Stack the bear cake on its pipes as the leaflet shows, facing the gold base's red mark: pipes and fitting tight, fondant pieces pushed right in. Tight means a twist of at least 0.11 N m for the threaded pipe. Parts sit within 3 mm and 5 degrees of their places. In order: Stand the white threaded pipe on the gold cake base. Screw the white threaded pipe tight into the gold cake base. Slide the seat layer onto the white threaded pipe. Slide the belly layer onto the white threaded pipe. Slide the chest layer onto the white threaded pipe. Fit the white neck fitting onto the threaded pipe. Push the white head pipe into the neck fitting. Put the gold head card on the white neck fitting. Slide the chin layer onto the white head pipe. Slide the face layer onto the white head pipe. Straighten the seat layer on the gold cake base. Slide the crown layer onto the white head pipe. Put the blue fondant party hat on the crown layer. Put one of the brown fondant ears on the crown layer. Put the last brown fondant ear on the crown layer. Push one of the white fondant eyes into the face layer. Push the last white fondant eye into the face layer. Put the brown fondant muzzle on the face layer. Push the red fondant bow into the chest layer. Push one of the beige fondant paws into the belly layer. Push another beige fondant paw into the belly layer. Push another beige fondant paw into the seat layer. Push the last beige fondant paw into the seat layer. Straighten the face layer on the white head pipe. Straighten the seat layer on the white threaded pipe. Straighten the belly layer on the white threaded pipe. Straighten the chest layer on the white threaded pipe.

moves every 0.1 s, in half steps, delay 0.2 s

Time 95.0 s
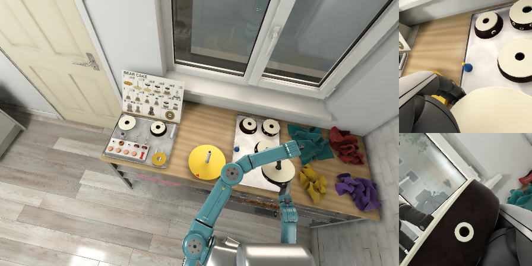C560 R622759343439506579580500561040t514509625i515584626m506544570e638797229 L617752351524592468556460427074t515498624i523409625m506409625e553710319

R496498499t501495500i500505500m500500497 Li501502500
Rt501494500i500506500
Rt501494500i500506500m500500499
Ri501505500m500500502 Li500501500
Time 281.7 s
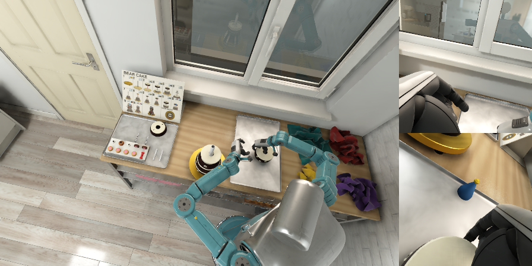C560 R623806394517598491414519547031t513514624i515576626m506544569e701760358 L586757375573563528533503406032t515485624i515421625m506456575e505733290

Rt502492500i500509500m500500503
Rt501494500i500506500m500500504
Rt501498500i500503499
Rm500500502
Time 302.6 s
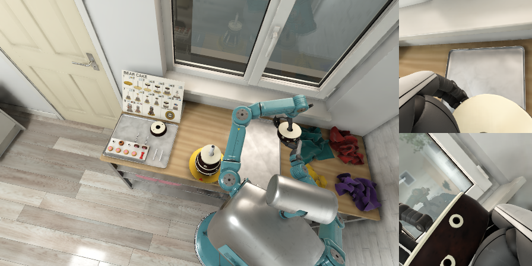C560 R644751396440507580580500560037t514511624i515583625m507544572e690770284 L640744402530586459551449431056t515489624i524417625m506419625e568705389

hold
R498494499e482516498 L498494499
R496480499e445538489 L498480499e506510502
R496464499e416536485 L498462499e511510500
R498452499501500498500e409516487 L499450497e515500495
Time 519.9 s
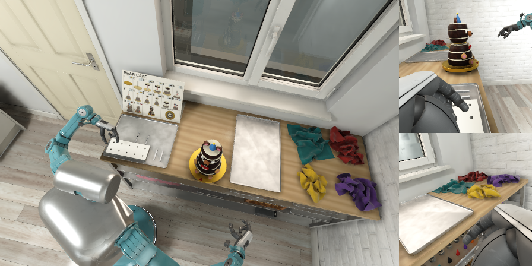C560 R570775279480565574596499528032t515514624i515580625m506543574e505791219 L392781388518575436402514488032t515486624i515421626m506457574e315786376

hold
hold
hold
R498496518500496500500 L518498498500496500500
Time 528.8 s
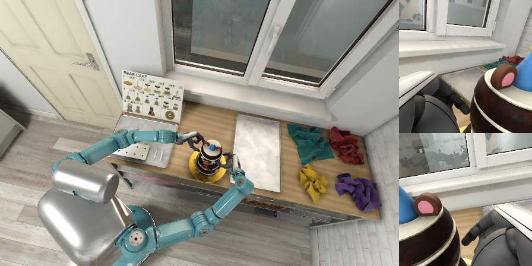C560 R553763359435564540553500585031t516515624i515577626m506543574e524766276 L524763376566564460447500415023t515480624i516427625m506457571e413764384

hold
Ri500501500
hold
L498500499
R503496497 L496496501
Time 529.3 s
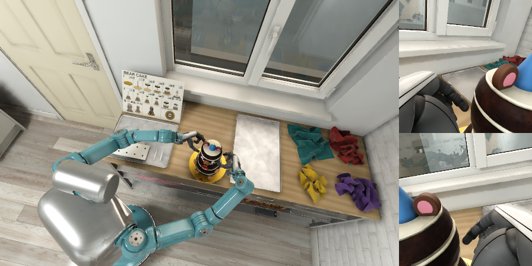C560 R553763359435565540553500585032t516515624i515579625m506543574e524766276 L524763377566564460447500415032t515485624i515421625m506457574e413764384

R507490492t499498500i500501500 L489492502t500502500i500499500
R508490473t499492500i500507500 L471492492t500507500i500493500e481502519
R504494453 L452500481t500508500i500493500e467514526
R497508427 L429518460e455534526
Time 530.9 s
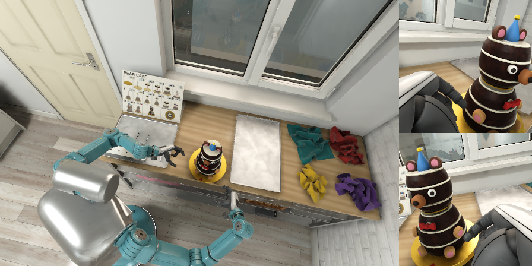C560 R549772314435564541553499585043t515507624i515586626m506543574e520781237 L494772359566564460447500415044t515494624i515414625m506457574e395778392

R502510511t501506500i500496500 L507508509500502500500t500494500i500506500
R506522525500504500500t500506500 L517522519500504500500t500494500
R512544549500508500500t500505500i500496500 L533544537500508500500t500495500i500504500
R517562572500512500500t500499500i500500499 L551562554500512500500i500503500
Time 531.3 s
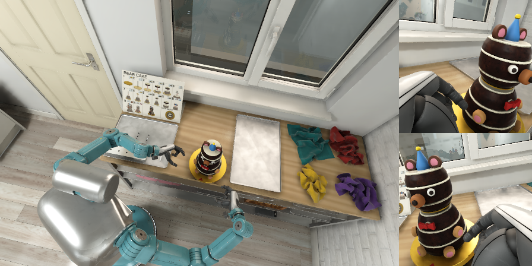C560 R550773315435564541553500585038t515511624i515584626m506543574e520781237 L495773360565564459447500415038t515490624i515418625m506457574e395778392

R519576590500514500500t500503500i500496500m500500499 L565576568500514500500t500500501i500501500
R523584597500516500500t500499500i500499500m500500501 L571584574500514500500t500500501i500501500e513502492
R521584595500516500500t500502500i500497500m500501500 L567582573500514500500t500495500i500505500m500500499
R520578588500516500500t500506500i500494500m500500498 L562574569501514498500t500499500i500501500m500500501
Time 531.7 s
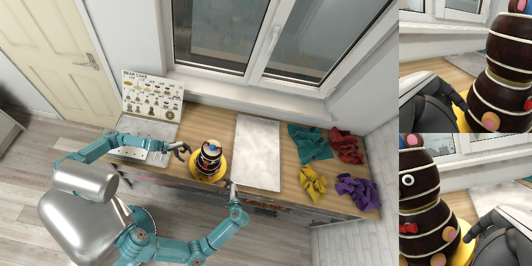C560 R554789334439564547561500579033t515514624i515580625m506543574e519787249 L508789374560564452438500422034t515488625i515421625m506457574e395781391

R516560569501512498500t500501500i500499500m500500499 L549558554501510498500t500499500i499499500
R511540546501508498500i500501500m500500501 L531538537503506499500t500501500i500497500
R505520523 L517518519i500498500
Rm500500501 L506506506
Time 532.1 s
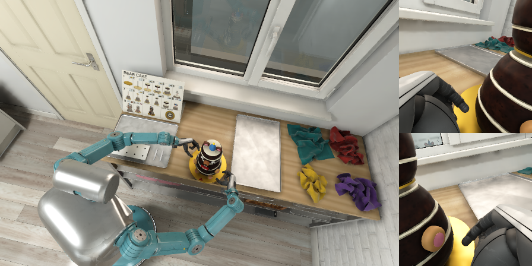C560 R557801348443564551567500574029t515516624i515577625m506544573e517790258 L518801384556564448432500427031t515485625i515422625m506457575e400779388

R500500500500502500500
L500500500
hold
hold
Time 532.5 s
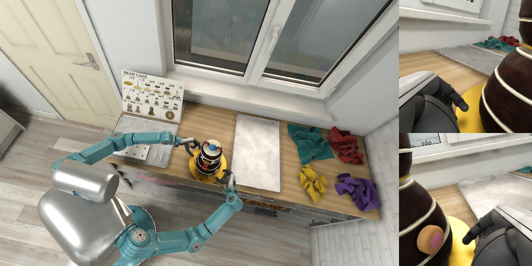C560 R557803350444564552568500573032t515515624i515579625m506544574e516791260 L519803386556564448432501427032t515486625i515421625m506457575e402778387

R498502506 L504502495500498500500
R492504510500498500500 L508504488
R488504515500496500500 L511506481498496499500
R485504518500494500500 L513506481
R486502516 L512504483500496500500
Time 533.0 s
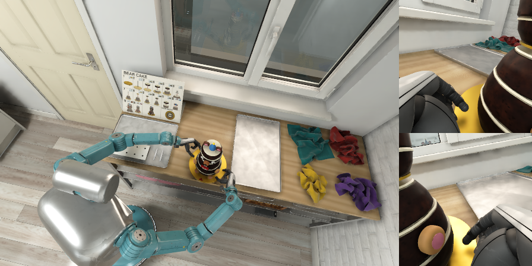C560 R557803351444564552568500573032t515515624i515579625m506544574e516791261 L520803385557564448432501426032t515486625i515421625m506457575e403779386

R487502512 L510502489
R491500507500502500500 L508500494500502500500
R492500504500504500500 L509498499500504500500
R491500501500504500500 L509498499500506500500
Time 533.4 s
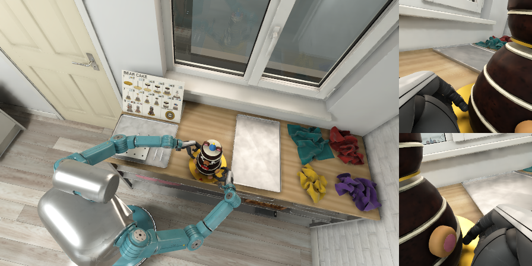C560 R554804354443564551566500575033t515514624i515579625m506544574e516791263 L522804381558564450434500425032t515486625i515421625m506457575e405780384

R491500501500506500500 L507498498500506500500t502499500
R494500500t503501500 L505498498500506500500t502498500
R494500498502504501500i501498500 L504498499t503498500
R499500496 L499498502501504498500i501502501
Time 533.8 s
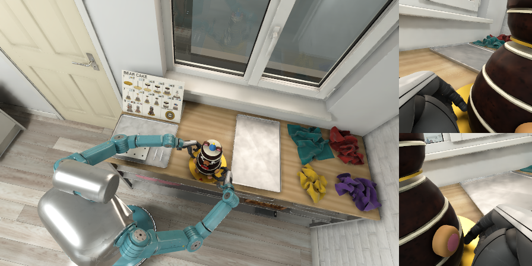C560 R553804354445565553569500572034t513514624i515581625m506544574e515793261 L523804382556564448431500427034t514487624i515420625m506457575e407778383

R505500493t504501500i501497500 L494498506i501501501
R507500492 L491498507t501495500i500505500m500500499
R510500491t501500500i500499500 L493500508t500491499i500509499m500500497
Rt499500500i500501500 L496500505t499501500i500499500m500499500
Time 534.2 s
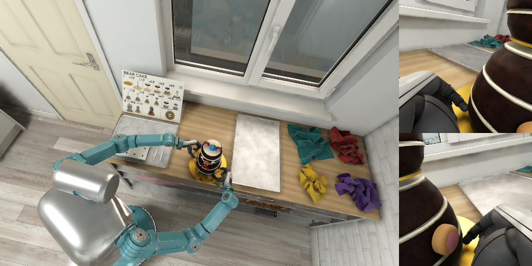C560 R553804354446564554570499571032t516514624i515579625m506544574e514794260 L523804383555564447430501429032t516486624i515421626m506457575e407778384

L497500503i500496500m500500501
hold
Rt499500500
hold
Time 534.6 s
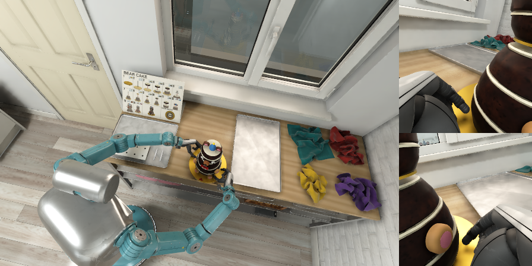C560 R554804352445564554570499571032t516515624i516579625m506544574e515793260 L522804384555564447430501429029t515484624i515423626m506456574e406778384

R501496496 L499496502
R502490494 L496490505
R500470481500504500500 L494466506e494480517
R498446465500508500500 L491438507
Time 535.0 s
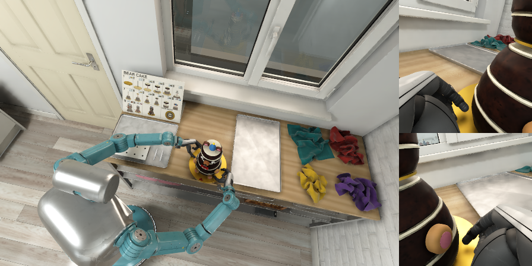C560 R555803352445564554570499571032t515515624i516579625m506544574e515793259 L522803384555564447430501429032t515486624i515421626m506457575e405778384

R488426445498514499500 L492410506
R479414435500518500500 L496396505
R477428445500514500500 L500412500
R485454465499510502500 L500442500
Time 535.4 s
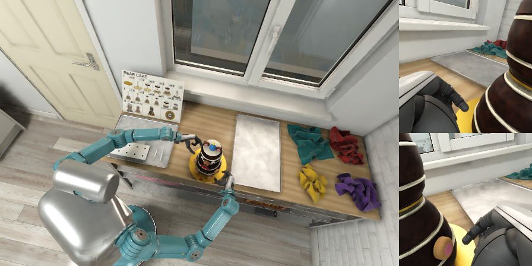C560 R553791343450565558576499566032t515515624i516579625m506544574e516792252 L520789386555564447430501429032t515486624i515421626m506457575e404772388

R493480483 L500472500
R498492495
hold
L500500500
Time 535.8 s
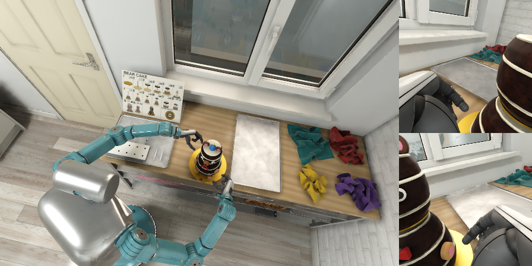C560 R551782337454564561580500560032t515515624i516579625m506544574e516790242 L520778386555564447430501429032t515486624i515421626m506457575e405766390

hold
B505503500
B516509499
B526514499
B527514499
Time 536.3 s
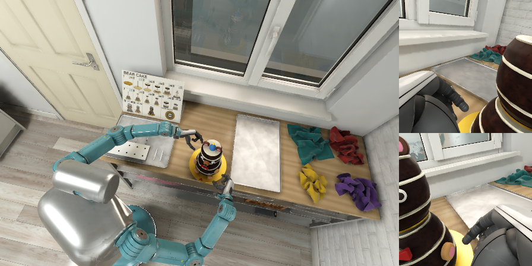C560 R551782337454564561580500561032t515515624i516579625m506544574e516790243 L520777386555564447430501429032t515486624i515421626m506457575e405766391

B518509499
L499496496500500500500
hold
hold
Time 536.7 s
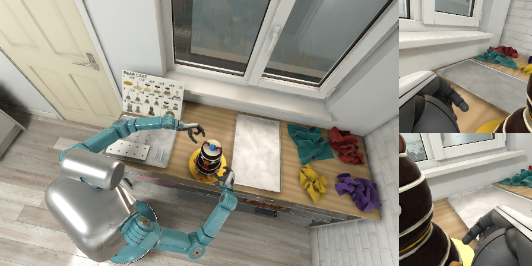C560 R553782349454564561580500560032t515515624i516579625m506544574e519790254 L523778398555564446430500429032t515486624i515421626m506457575e408766402

hold
hold
hold
R500514500 L501512492500504500500
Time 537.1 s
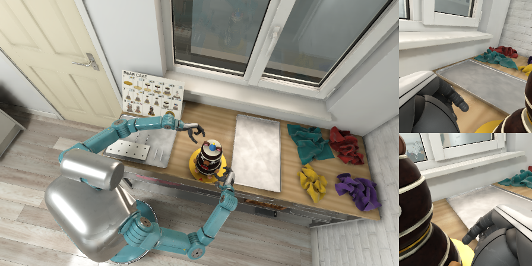C560 R553782348454564561580500560032t515515624i516579625m506544574e519790254 L523778397555564446430501429032t515486624i515421626m506457575e408766402

R500530500 L502528484500508500500
R500542500 L502550471500514500500
R500544500 L500562464500518500500
R500534500 L501554468500516500500
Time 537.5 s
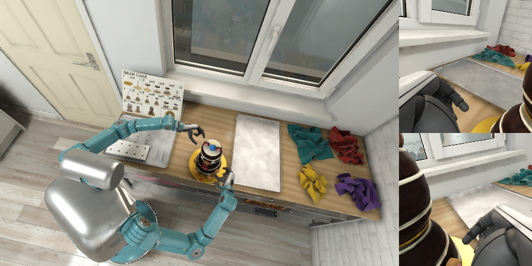C560 R553785348454564561580500560032t515515624i516579625m506544574e518791253 L523780395553564445428501431032t515486624i515421626m506457575e408768401

R500516500 L501536479500510500500
L500518487500506500500
hold
hold
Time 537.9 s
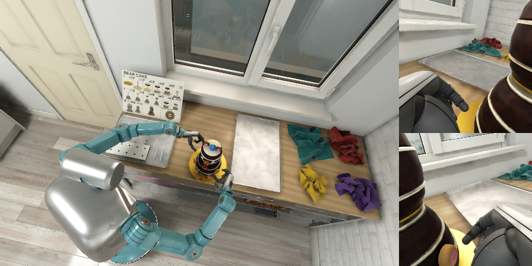C560 R553792348454564561580500560032t515515624i516579625m506544574e515794253 L523791389547564439421501439032t515486624i515421626m506457575e409773399

hold
R494502506500502500500 L506502496
R488504510500504500500 L510504491500502500500
R485508514500504500500 L514506486500504500500
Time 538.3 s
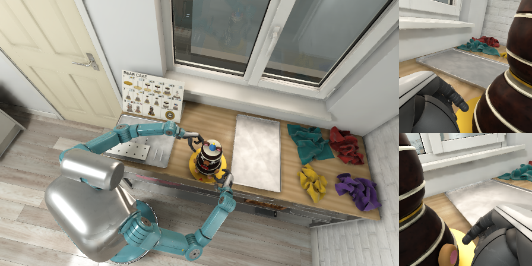C560 R553792348454564561580500560032t515515624i516579625m506544574e515794253 L523792388546564439420501440032t515486624i515421626m506457575e409774398

R485508514500504500500 L515504486500504500500
R489504513 L513502488
R495502509 L507500492
R497500508501498498500 L503500492500498500500
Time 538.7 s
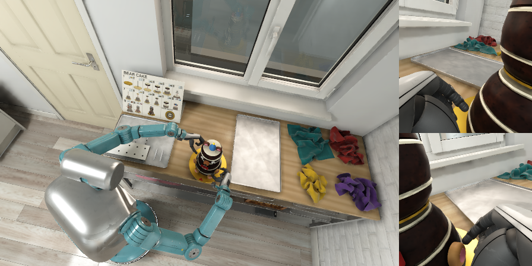C560 R550793351456564562581500558032t515515624i516579625m506544574e514796253 L525793385545564438418500442032t515486624i515421626m506457575e412774396

R500500506500494500500 L500500494500496500500
R500500506500492500500 L498500493500494500500
R502500507500492500500 L499502491500494500500
L498502493498494499500
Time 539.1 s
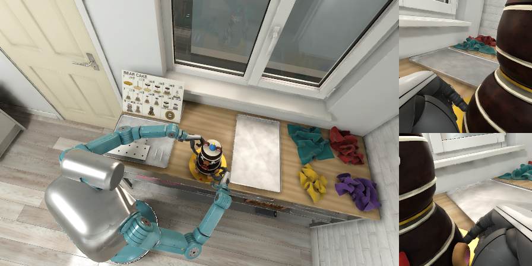C560 R550793352455564562581500559032t515514624i515580625m506544574e514796254 L526793384545564438419501441033t514486624i515420625m506457575e412774395

R501502503500496500500i500499500 L498502495498496499500t502499500
R503502499500496500500 L496502501500498500500
R506500494 L494502504i500502500
R507500492 L493502508i500501500
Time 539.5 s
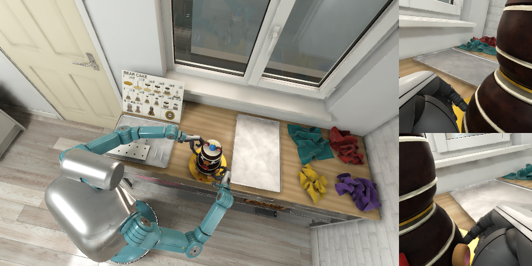C560 R550793353453565560579499562033t515514624i515580625m506544574e515795256 L526793383548564440422500438033t514486624i515420625m506457575e411775396

R506500494 L495500509
R504500495
L499500502
hold
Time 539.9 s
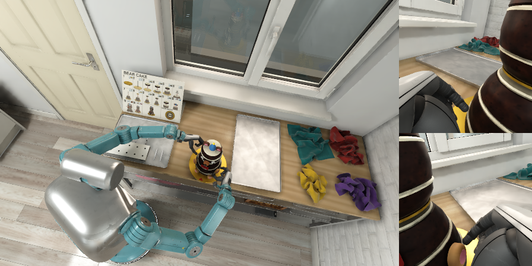C560 R552793351452564560578499563032t515514624i515579625m506544574e515794255 L525793385548564440422501438032t515485624i515421625m506457575e410775397

hold
R496500501500502500500 L502500501500502500500
R494500500500506500500 L504500501500506500500
R492500499500508500500 L506500500500508500500
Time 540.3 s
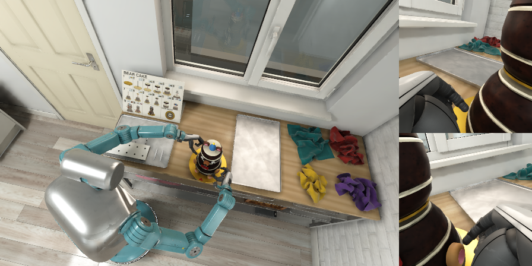C560 R552793351452564560578499563032t515514624i515579625m506544574e515794255 L524793385548564440422500438032t515485624i515421625m506457575e410775397

R490500499502508501500 L509500499500508500500
R492500504 L508500496
R495500507500502500500 L506500494e504492499
R497500508498498499500 L502500494
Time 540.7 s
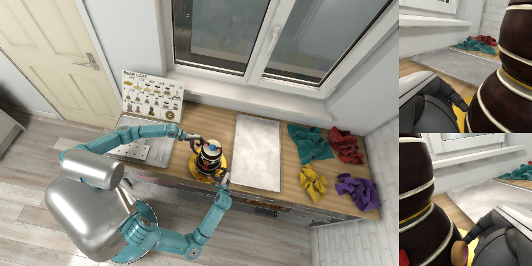C560 R550793351456564563581499558032t515514624i515579625m506544574e514796253 L526793385545564438419500442032t515485624i515421625m506457575e412774396

R498500506500496500500 L500498494500496500500
R500502506500494500500 L501500492500494500500
R502502507500494500500i501500500 L499500491500494500500
R501502504500494500500 L498502493500496500500t501500500
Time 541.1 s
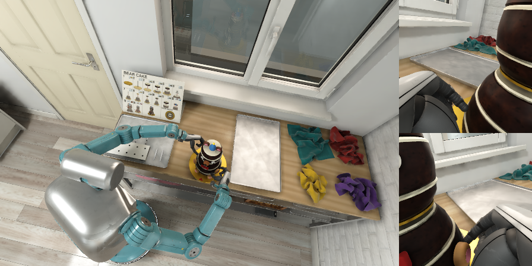C560 R550793352455564562581499559032t515514624i514579625m506544574e514796254 L526793384546564439420500440032t514486624i515420625m506457575e412773396

R501502503499494502500 L498502495500496500500t502500500i501501500
R503500499i501500501 L496502501
R504500495 L494502504
R507500492 L493502508
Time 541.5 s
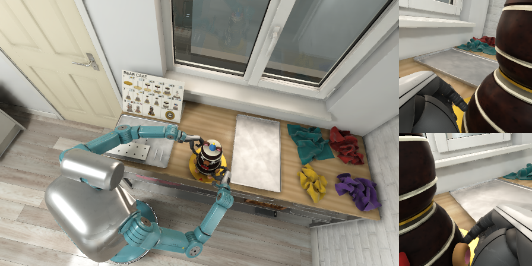C560 R550793353453564560578500562033t515514624i515579625m506544574e515795255 L526793383548564440422501438033t514486624i515420625m506457575e411773397

R507500492 L493500508
hold
L499500502
hold
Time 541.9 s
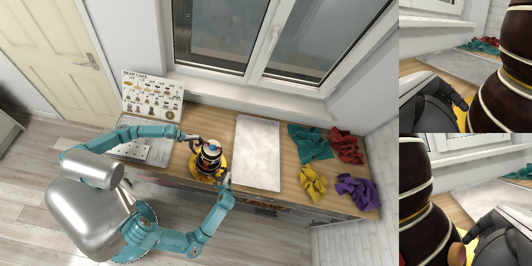C560 R551793351452564560578500563033t515514624i515580626m506544574e515794255 L524793385548564440422500438032t516486624i516421625m506457575e410774398

hold
hold
R498500499500504500500 L504500501500504500500
R494500498502506501500 L506500502500506500500
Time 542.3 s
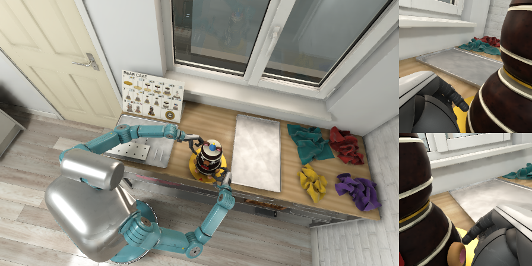C560 R552793351452564560578500563033t515514624i515580626m506544574e515794255 L524793385548564440422500438032t516486624i516421625m506457575e410774398

R492502499501506498500 L507498498500506500500
R490502503500506500500 L508500494500506500500
R494500506 L508500494
R495500509500500500500 L506500494
